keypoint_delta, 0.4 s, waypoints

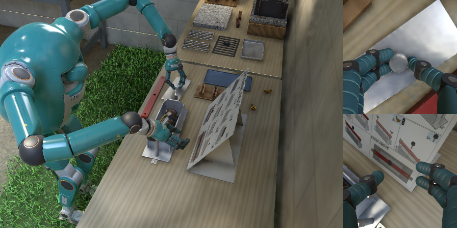R 59 887 860, 72 61 34, 43 0 -90, 45, tips 0 -31 146, 12 30 146, -12 31 146. L 56 1035 1367, 19 94 -28, -87 3 -49, 18, tips 0 18 144, 12 -16 146, -12 -18 146. Base. Camera 1066, 2 67 74, 100 -3 0

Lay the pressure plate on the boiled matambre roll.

R499500500501501500501500500t500500500i500500500m500500500 L491471496513499508488500494t500491497i500506498m500509497 B500500500
